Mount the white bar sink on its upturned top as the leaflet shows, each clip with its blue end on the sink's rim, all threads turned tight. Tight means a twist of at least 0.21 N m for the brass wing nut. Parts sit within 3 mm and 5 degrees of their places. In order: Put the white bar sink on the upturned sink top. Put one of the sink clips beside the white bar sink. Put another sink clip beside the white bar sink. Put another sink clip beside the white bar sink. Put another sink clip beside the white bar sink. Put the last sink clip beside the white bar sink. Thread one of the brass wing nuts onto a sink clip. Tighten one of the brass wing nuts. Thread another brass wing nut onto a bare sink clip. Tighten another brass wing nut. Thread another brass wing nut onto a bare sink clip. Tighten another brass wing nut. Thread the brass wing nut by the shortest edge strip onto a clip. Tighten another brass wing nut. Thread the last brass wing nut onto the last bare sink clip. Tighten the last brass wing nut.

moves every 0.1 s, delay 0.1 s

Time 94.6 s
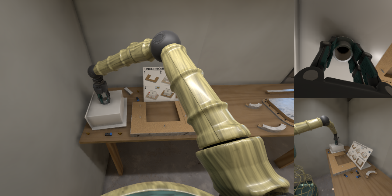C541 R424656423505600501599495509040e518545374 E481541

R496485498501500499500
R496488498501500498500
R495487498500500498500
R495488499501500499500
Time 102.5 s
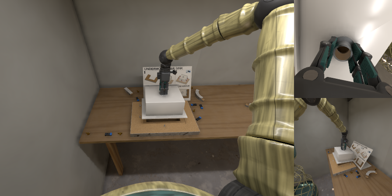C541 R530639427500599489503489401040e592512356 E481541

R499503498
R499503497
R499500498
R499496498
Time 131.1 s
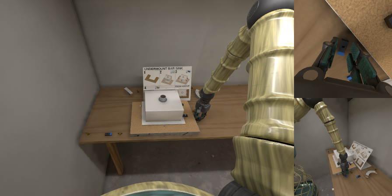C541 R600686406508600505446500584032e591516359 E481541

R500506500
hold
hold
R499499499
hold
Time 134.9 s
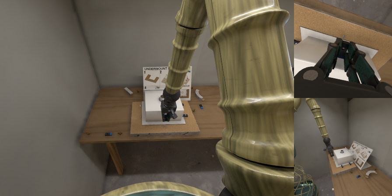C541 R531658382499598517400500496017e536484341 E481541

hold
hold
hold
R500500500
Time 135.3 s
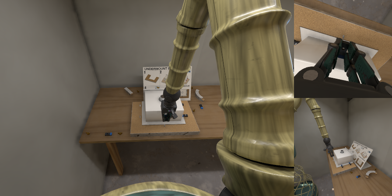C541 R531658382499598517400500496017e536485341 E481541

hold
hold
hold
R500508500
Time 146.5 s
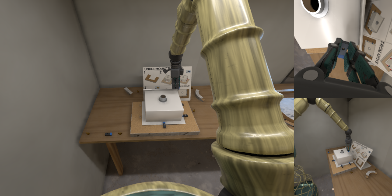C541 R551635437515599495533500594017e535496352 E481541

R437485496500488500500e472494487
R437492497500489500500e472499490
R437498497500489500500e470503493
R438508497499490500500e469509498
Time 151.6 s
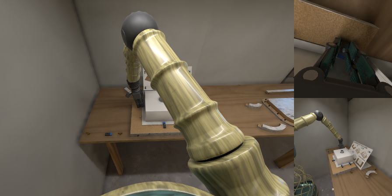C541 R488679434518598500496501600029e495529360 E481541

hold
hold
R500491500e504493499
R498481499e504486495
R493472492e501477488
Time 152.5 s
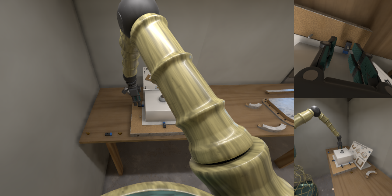C541 R481665427516599501496500600044e493516352 E481541

R460488456499500501500e483481475
R459499455e492488485
R460508456499501501500e495495492
R461516456e494502496
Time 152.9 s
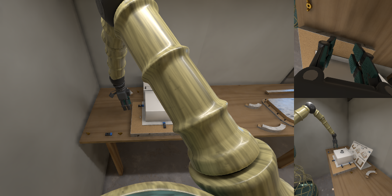C541 R464659408515599501496500600045e486507341 E481541

R461521457500500502500e493507500
R462525458e484511497
R464526460499500502500e477514493
R468526464499500502500e483516498
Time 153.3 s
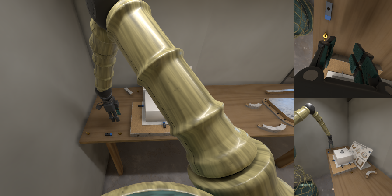C541 R446667390514599501497500600045e481509338 E481541

R473523469500500502500e492515504
R480517478500500503500e497511506
R487511485e497507503
R493505493
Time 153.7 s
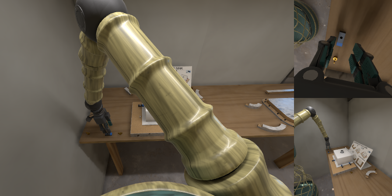C541 R434677376511599500497500600045e475516338 E481541

R497501497
hold
hold
hold
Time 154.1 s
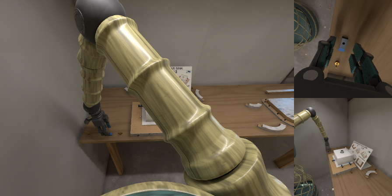C541 R432679374510599500497500600045e474517338 E481541

hold
R501506500500500501487
R502513501500499501500
R502517501
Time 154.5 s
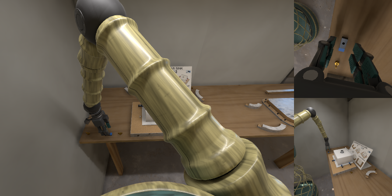C541 R432680374510600500497500600044e474517339 E481541

R501517500500498500500
R501515500
R501512500
R500507500
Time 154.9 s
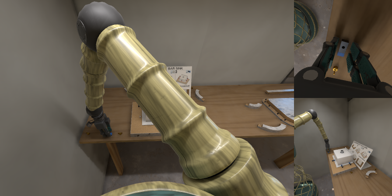C541 R433687374509600500494500600032e472523341 E481541

hold
hold
hold
hold
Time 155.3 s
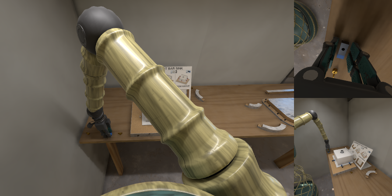C541 R433689374509600500494500600032e471524341 E481541

R500500500500500500468
hold
hold
hold
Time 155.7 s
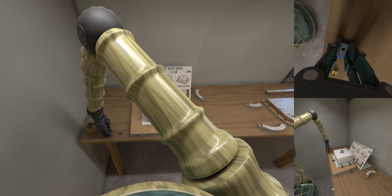C541 R433689374509600500494500600017e471524341 E481541

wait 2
R501490500
R503479501
R512468506e519475500
R523462512500501499500e527470502
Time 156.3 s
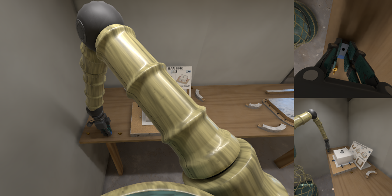C541 R434685375509600501494500600017e473520339 E481541

R534459520500501498500e533468503
R543460523499501497500e537469504
R549466526499501497500e540474507
R553474529500501498500e540480509
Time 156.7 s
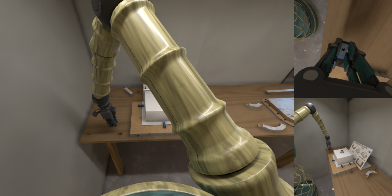C541 R447668382511599501495500600017e487507340 E481541

R555483531500501498500e538487512
R556490531e536492514
R551496528500500497500e530497513
R544498525e524500511
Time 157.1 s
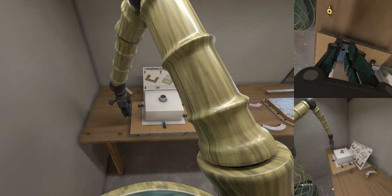C541 R471659395513599500497501600017e504500346 E481541

R533499519501501498500e516501508
R523499513501501498500e511500505
R511499506e504501502
hold
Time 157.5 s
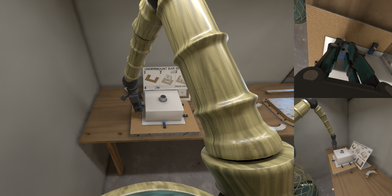C541 R487659403516599500497500600017e513500350 E481541

hold
hold
R500508500
R501517500
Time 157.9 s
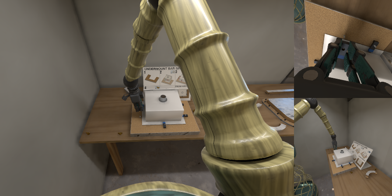C541 R488658404517599500497500600017e514500350 E481541

R501524500
R501526500
R501524499
R501519499
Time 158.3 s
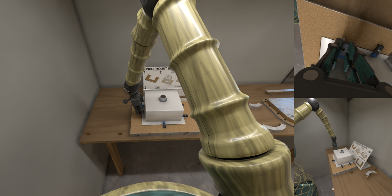C541 R488668404517599500497500600017e510506353 E481541

R501510500
hold
R500499499
hold
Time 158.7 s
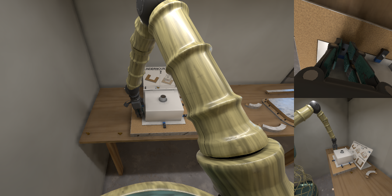C541 R489673404517599500497500600017e508510355 E481541

hold
hold
R500501500500499499500
R500502500
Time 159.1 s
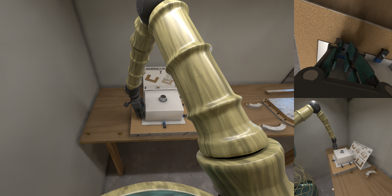C541 R489673404517599500497500600017e508510355 E481541

R499503500
R499504500e501504503
R500506500
R500506500
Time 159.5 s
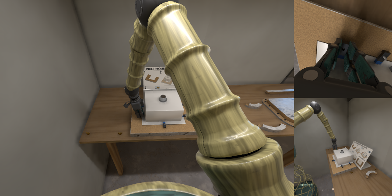C541 R489675404518598500497500600017e507511355 E481541

R500503500
hold
hold
R500500500
hold
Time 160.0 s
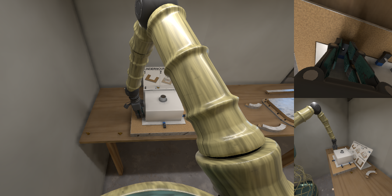C541 R489676404518598501497500600017e507513356 E481541

R500503500
R500508499
R499510499
hold
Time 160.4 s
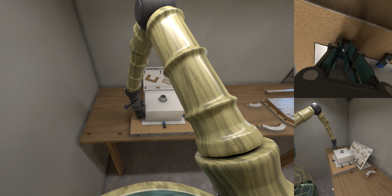C541 R489679404518598500497500600017e506514357 E481541

hold
hold
R500502500500500500512
hold
hold
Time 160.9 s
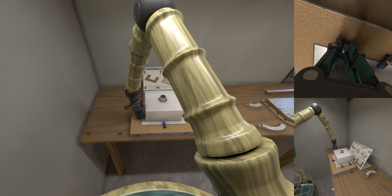C541 R488679404518598500497500600018e506515357 E481541

hold
hold
hold
R500492500
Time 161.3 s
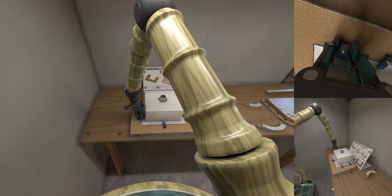C541 R489679404518598500497500600029e506515357 E481541

R499484499500498500500
R495480498500486501500e510484494
R491483495500472501514e514485496
R483487492499460502500
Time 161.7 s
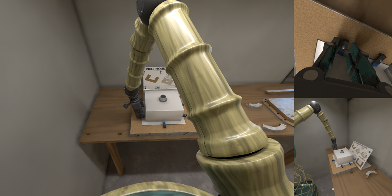C541 R487673404516599503482500598030e508511355 E481541

R475492488498452502500
R470495485498449502500e513495502
R468497482498449502500e518500507
R471500480497449502500
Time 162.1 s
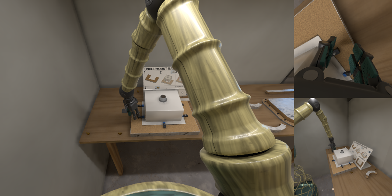C541 R476670398508599510421501561044e514507355 E481541

R474502479497449502500
R478504478497449501500e526514516
R482507476496449500500e529520520
R485510477496449499500e526524521
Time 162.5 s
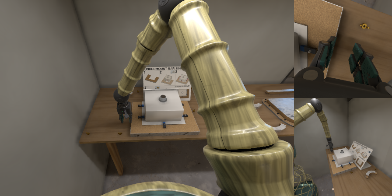C541 R465671389499600508401500487044e523510360 E481541

R486511479497449499500e522527520
R486512480497449499500e517528518
R486512481498450498500e511527515
R488510484499455498500e505524512
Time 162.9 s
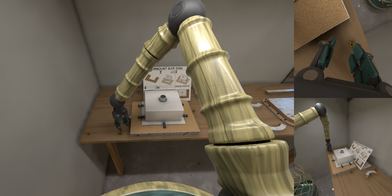C541 R459676379497600502438500421044e532521368 E481541

R490509487499462498500e501519509
R492507491499471499500e499514506
R495505494499480499500e499510504
R498502498500490499500e499505502
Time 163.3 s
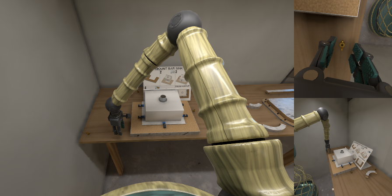C541 R454680374500600500487500401044e533529372 E481541

hold
hold
hold
R499507501500495501481
R499514502500490501500
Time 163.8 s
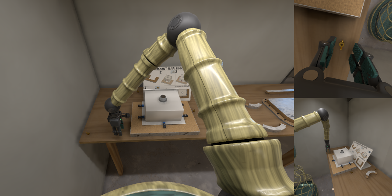C541 R454680374500600500492500400044e532531373 E481541

R499517502500492500500
R499515502
R500509500500499500500
R500503499
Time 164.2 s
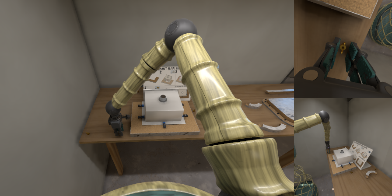C541 R454687375500600500502500400025e531536374 E481541

R500500500
hold
R500500500501500500475
hold
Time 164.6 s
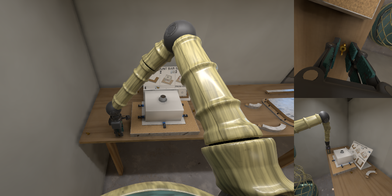C541 R454687375500600500503500400025e530537374 E481541

R500499499500500500500
hold
hold
hold
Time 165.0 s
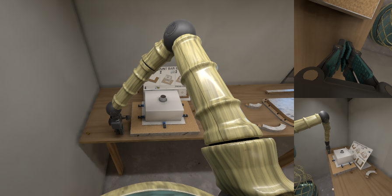C541 R454687375500600500503500400003e530536374 E481541

R499492500500498500500e506498500
R500484500500494500500e510493499
R503482502500480500500e518495501
R506483503500465500500e523500503
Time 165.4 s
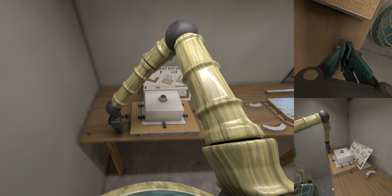C541 R454684375500600500507500400003e532534374 E481541

R511485506500457500500e529503504
R515485508500454500500e532502503
R519486510500453499500e534503503
R521486512500453499500e535503502
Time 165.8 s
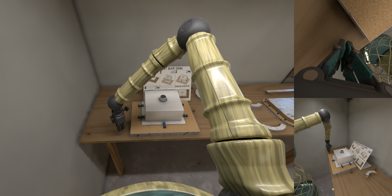C541 R458677377499600500563500422003e545535375 E481541

R522487513500454500500e536503501
R523488513500455500500e536502499
R524487514500456500500e535503498
R525487515500456500500e536504497
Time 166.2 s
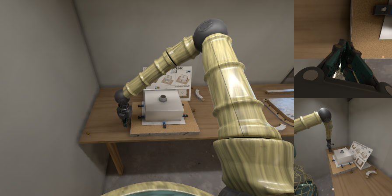C541 R468671383500600500598500481003e560536375 E481541

R526488516501456500500e535503496
R526489516501456500500e534505496
R525489516500457499500e533504495
R521490514500462499500e527504495
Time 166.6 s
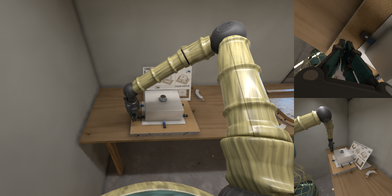C541 R480666390499600500589501546003e576538374 E481541

R516493511500471499500e519503496
R510495507500481500500e513501497
R504498503500491500500e506501499
hold
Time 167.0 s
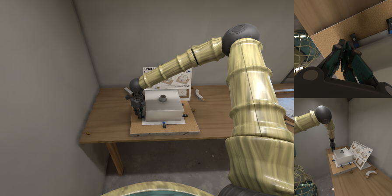C541 R487663395499600500560501580003e586539372 E481541

hold
R499500499
hold
hold
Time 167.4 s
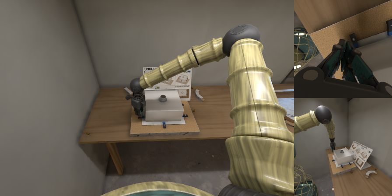C541 R487663395500600500558500581003e586539372 E481541

R499499499
hold
hold
hold
R501505506
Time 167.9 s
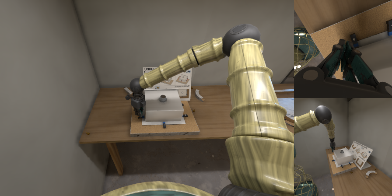C541 R487663395500600500558500581003e586539372 E481541

R501511513
R501516518
R502517519
R502515513
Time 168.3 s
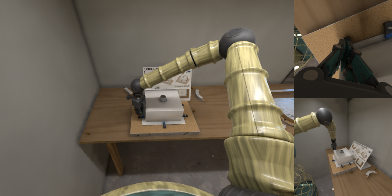C541 R488668401500600499558501581003e584542373 E481541

R501510507e497509503
R500505502e498506502
R500501500e500501500
hold
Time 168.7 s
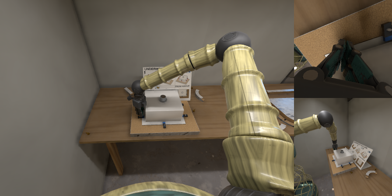C541 R488672404500600500558500581003e583546374 E481541

hold
R499502500500500499500
R499504500
R499505500
